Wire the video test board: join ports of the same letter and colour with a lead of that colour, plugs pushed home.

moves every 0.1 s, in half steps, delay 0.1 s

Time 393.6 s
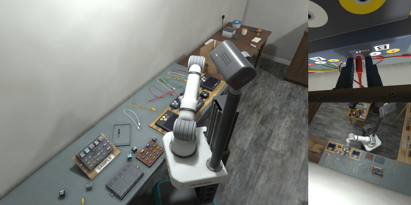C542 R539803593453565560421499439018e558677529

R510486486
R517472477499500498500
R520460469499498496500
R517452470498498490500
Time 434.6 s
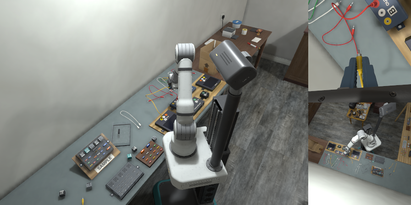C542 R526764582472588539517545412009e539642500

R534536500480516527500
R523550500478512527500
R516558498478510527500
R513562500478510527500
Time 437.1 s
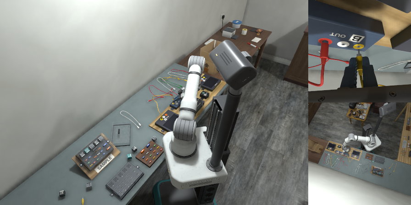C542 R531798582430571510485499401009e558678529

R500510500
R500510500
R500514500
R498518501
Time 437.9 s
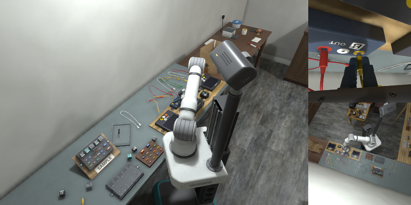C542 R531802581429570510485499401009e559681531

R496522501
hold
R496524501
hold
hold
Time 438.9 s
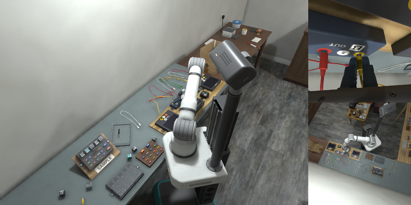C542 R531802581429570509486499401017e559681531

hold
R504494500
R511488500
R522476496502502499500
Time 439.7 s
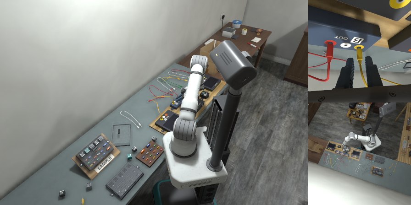C542 R537793580432572514482501402019e561670524

R484434487509524484508
R475432486512526481500
R475432484513526478500
R472430483512524476500
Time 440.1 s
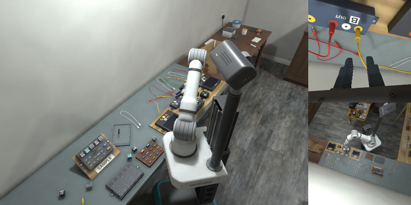C542 R534778577446578531465513407027e551651510

R472430483512524476500
R464438479510522475500
R455450472507518474500
R442468466505514474500
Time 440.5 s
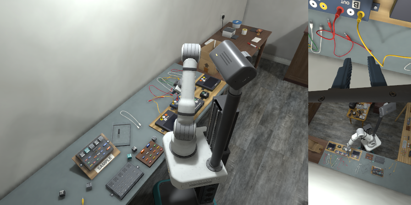C542 R527764573468583546453528416027e538637493

R429486458501512474500
R422496452497510474500
R418498452494510472500
R418500452492508473500
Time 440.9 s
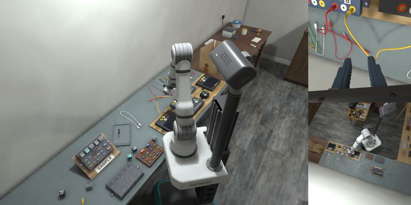C542 R512760563489587547452537420027e525632483

R419500449490508474500
R419500449490508474500
R418500452489508476500
R421502453485510478500
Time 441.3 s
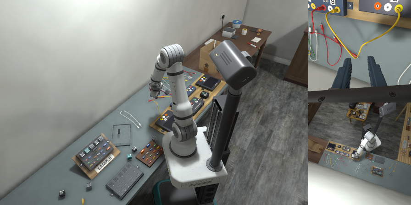C542 R494760552509590542455541421027e513633479

R423504454483512478500
R434514461482514479500
R449526468480516480500
R464538477478520482500
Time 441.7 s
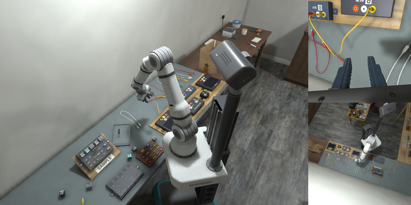C542 R478762543528592528453538420027e499639482

R475548484477522483500
R482552487475522484500
R484554491475522486500
R486554490475524486500
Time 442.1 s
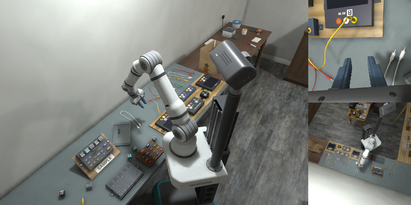C542 R473772540542590506445531422027e488651493

R485552489474524488500
R483552489474524488500
R483550489473524491500
R486550490472522493500
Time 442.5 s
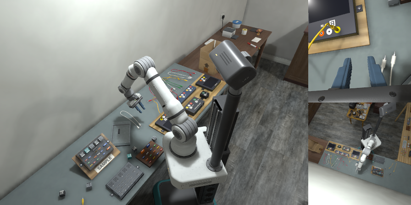C542 R469784537549585480434522428027e480666504

R486550490472522493500
R484550491473524495500
R483548489471524496500
R486544490471520498500
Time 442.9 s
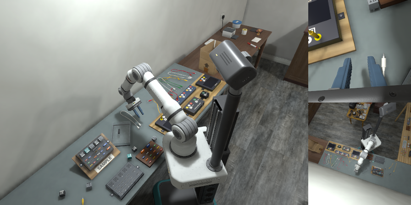C542 R465795535547576455423511437027e476684515

R486542492474518499500
R489534493480516499500
R494522496487512500500
R497510497494506500500
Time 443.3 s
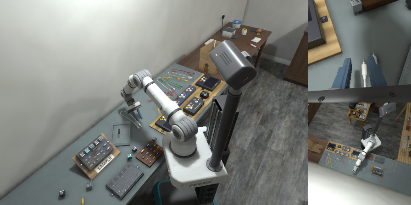C542 R463803534541565437415501447027e476697520

hold
hold
hold
R503510501500500500493
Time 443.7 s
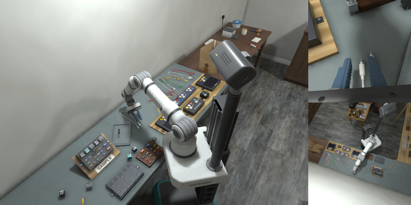C542 R462804533540564435415500448027e476698521

R503520501
R501530502
R501534502
R502532499
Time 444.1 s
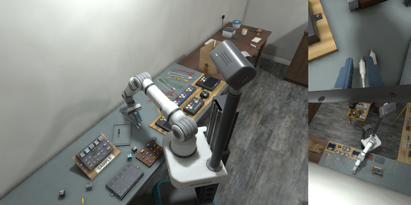C542 R463808534540564435415500448020e476703522

R502526499
R500518500
R500512500
R500506500
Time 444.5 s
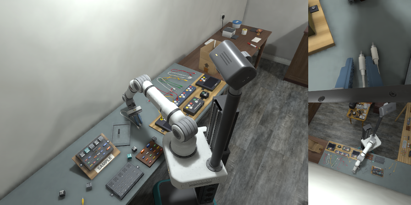C542 R463813534540564435415500448020e475706522

hold
hold
R500502500498500501480
hold
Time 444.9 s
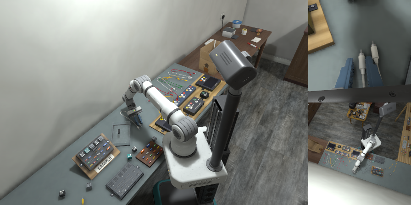C542 R463814534540564434415500448020e475707523

hold
hold
hold
R497502499501500502500
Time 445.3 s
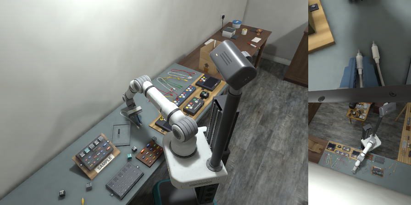C542 R463814534540564434415500448009e475707523

hold
hold
R499492498
R499480498501500504500
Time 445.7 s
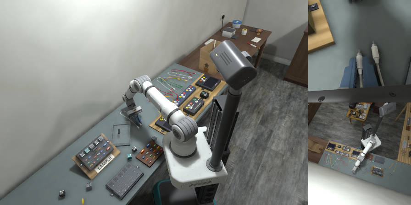C542 R463813534540564434415500448009e475706523

R506456500505496507500
R512438504507492512500
R517424504510488520500
R521420505512484526500
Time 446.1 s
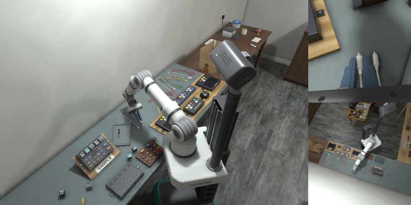C542 R465802534537571440418494443009e479690520

R524416506515482529500
R526416505515482529500
R526416505513482529500
R524416506513484529500
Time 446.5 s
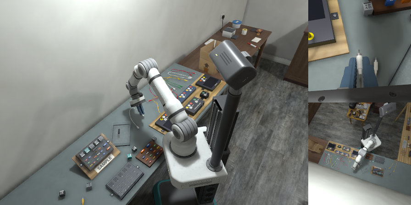C542 R471784535527584453429484432009e489666511

R524416506515484529500
R526418505515482529500
R526424505513482529500
R531432508513484529500
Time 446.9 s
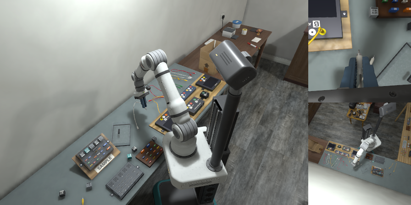C542 R476766536512593465443478421009e502647499

R547448510515484529500
R561468514515482529500
R575486517514482527500
R582496521512484527500
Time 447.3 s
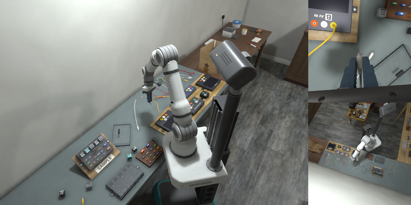C542 R489758539496597476459477412009e516638490

R584502520513484529500
R582506521515482529500
R573518518517482528500
R559534514515482529500
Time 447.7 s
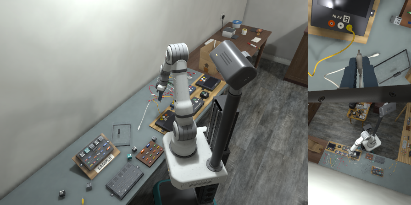C542 R506760543477596485475479405009e528635490

R542554510515482529500
R528572507515482529500
R518582504515482529500
R515584505516482530500
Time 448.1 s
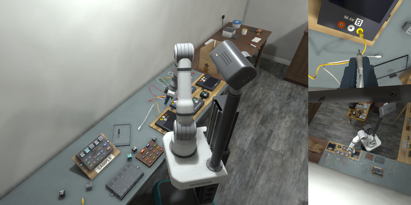C542 R513774545458590491492486401009e536643502

R510580505515484529500
R503574501514484527500
R488562496513486523500
R479550495511488519500
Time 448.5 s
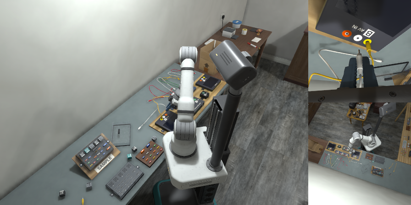C542 R513791545441581493505495400009e543656517

R479532495509490514500
R485518495505494509500
R492508496
hold
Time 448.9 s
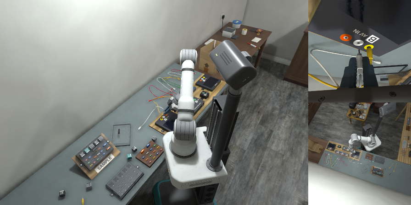C542 R510796544436577494510500400009e544662522

hold
hold
hold
R500502500
R498506501
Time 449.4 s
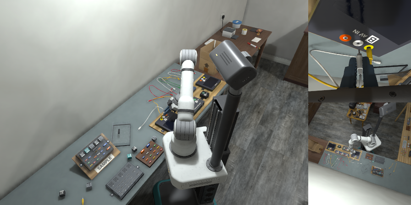C542 R510796544436577494510500400009e544662522

R498510501
R498508501
R498506501
R500508500
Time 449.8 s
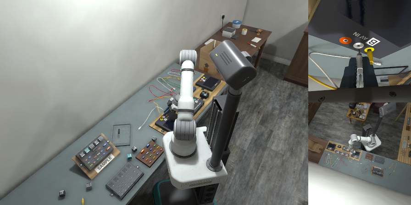C542 R510798545436577494510500400009e544664523

R500512500
R500512500
R500510500
R500510500
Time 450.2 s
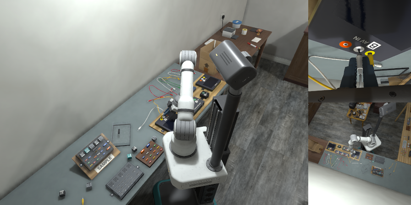C542 R510800545436577494510500400009e544666524

R500514500500500500500
R497518499
R497520499
R497522499
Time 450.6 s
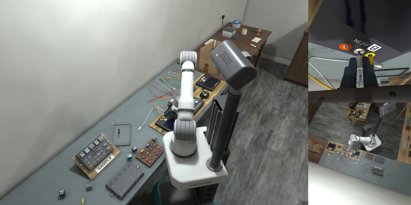C542 R510801545435576494510501400009e545667525

R496526500
R496528500
hold
hold
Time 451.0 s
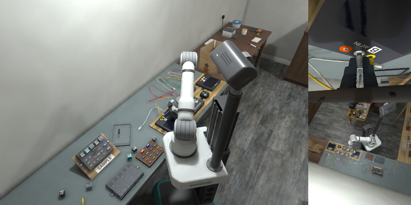C542 R510802545434575494510501400009e545668526

hold
hold
R497510499
R499502498500500496510
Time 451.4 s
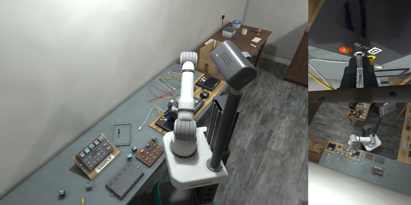C542 R510802545434575494510501400009e545668526

R500500500500500496509
hold
R500498500
R500498500
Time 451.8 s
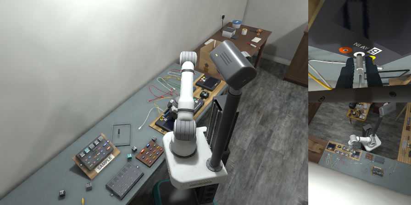C542 R510802545436576494510501400018e545667525

R506492500
R513484501
R524468502498500501500
R530456501497502499500
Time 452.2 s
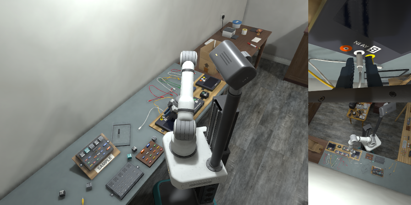C542 R512799545436576494510500400018e546664523

R524448502492508495500
R510446498486514492500
R495448493481518490500
R486448490478522487509
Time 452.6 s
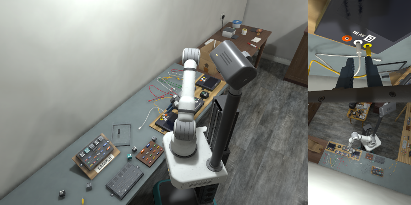C542 R516788545439579493502493400018e546654515

R479448491477524485500
R479450491477524485500
R479450491475526486500
R479448491475526486500
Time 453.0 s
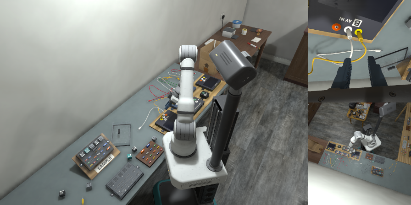C542 R512777542446583490483477404027e539645505

R479450491475524486500
R477452489475524486500
R472460489475524486500
R467468487475524486500
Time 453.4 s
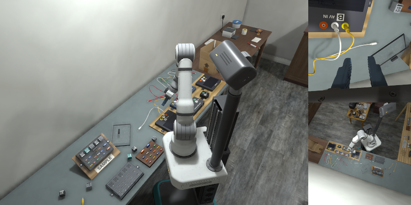C542 R507766540453587484462463415027e534639496

R458482484475526486500
R453492481475526486500
R450496480477524485500
R448496481477524485500
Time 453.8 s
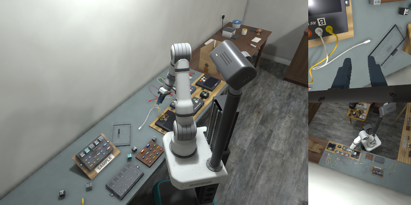C542 R498763537459588476443455431027e528638494

R447498479475526486500
R447500479475526486500
R448500481476524488500
R448500481476524488500
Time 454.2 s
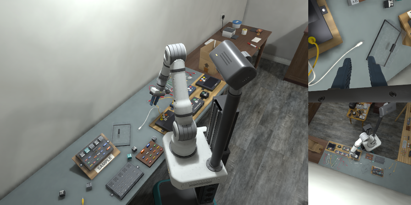C542 R487762532463587468427452452027e521639495

R453506481475526486500
R460516483475526486500
R470530488477526485500
R476540492477524485500
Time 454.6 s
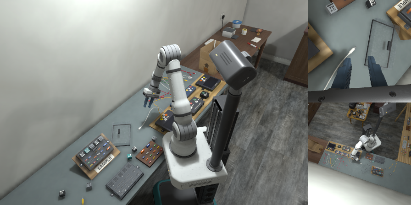C542 R477765528466585459415454476027e515643499

R478548493475524486500
R480550492476526488500
R481550494478526487500
R483550494477524485500
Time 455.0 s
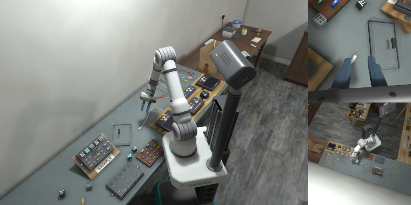C542 R472775527466580451408461501027e509652509

R481550494475524486500
R481550494475526486500
R483550494477526485500
R483550494477524485500
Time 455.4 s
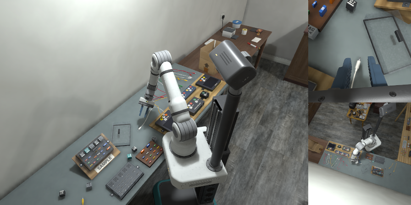C542 R468786526464574443407474524027e505663517

R481550494478524487500
R481550494478524487500
R483548494478524487500
R485542495481522488500
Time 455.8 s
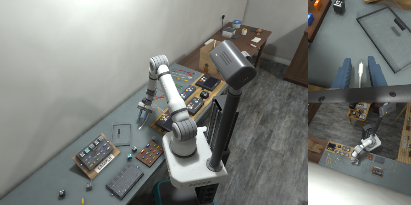C542 R464797524461568437411490544027e501675524

R489530498486516490500
R493520498492510495500
hold
hold
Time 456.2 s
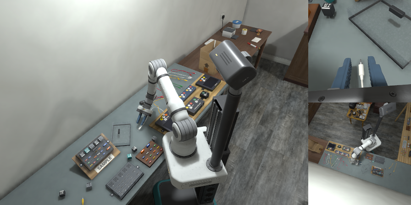C542 R462803524458564435416500554027e500681527

R500498500500500500500
R500500500
R500502500500500500493
R500510500
